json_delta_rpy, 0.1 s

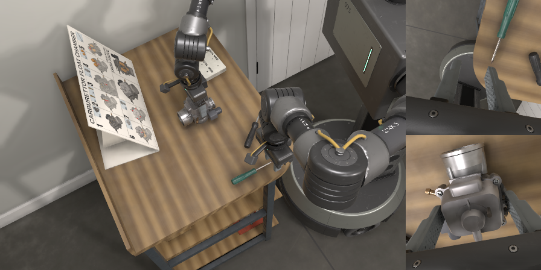R 575 -124 859, 0 0 -100, 24 -97 0, 81. L 422 182 922, 0 1 -100, 22 -98 -1, 33. Base. Camera 623 654 1989, -3 -50 -86, -96 26 -12

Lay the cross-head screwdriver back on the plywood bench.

{"right": {"position": {"x": 0.0, "y": 0.0, "z": 0.9}, "grip": 0.79}}
